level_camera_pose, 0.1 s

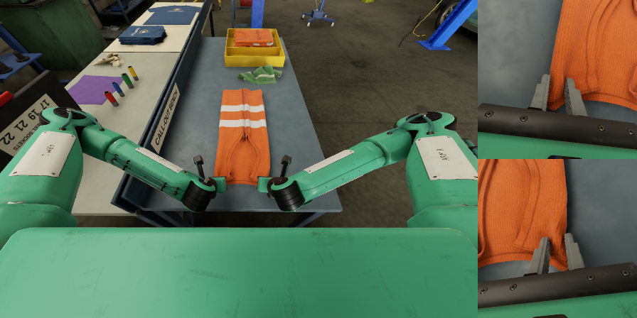R 110 575 288, -10 79 61, 99 13 -1, 23. L -91 573 289, 8 78 62, 99 -11 0, 22. Base. Head 0 56. Camera 1398, 0 83 56, 100 0 0
R527644322490579561599513499023 L477643322508578562599489500022 B500500500 E500500

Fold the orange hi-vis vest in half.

R528644322490579561599513499022 L477644322508578562599490500022
